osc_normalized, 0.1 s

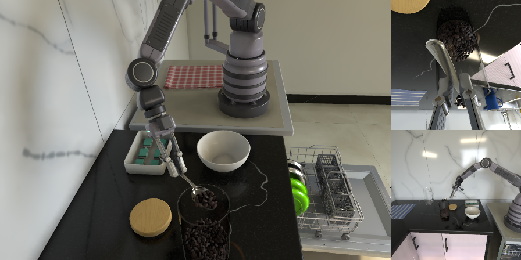R 520 319 1070, 6 58 -81, -100 3 -5, 8. Camera 736 704 1494, -46 -65 -60, -79 61 -6

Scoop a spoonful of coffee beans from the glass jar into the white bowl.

[-0.038, -0.065, 0.020, 0.070, 0.014, 0.025, 1.00]
